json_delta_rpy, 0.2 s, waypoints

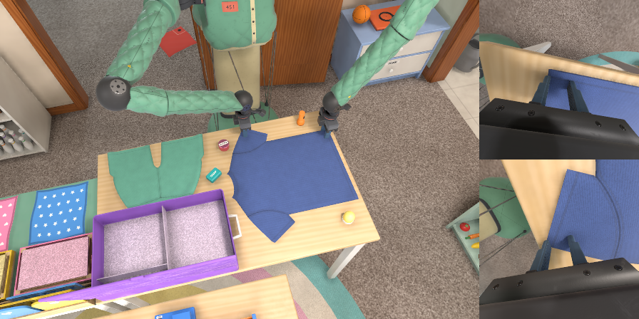R 479 -64 794, 0 0 -100, 100 1 0, 34. L 567 294 794, 1 0 -100, 100 1 1, 34. Base. Camera 1386 -186 2048, -52 5 -85, 18 98 -5

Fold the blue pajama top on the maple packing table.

{"right": {"position": {"x": 3.0, "y": 0.2, "z": -4.1}, "rotation": {"roll": -0.1, "pitch": 0.1, "yaw": -0.1}, "grip": 0.22}, "left": {"position": {"x": 2.4, "y": 1.3, "z": -3.3}, "rotation": {"roll": 0.0, "pitch": 0.5, "yaw": 0.0}, "grip": 0.22}, "base": {"forward": 0.0, "left": 0.1, "turn_left": 0.0}}
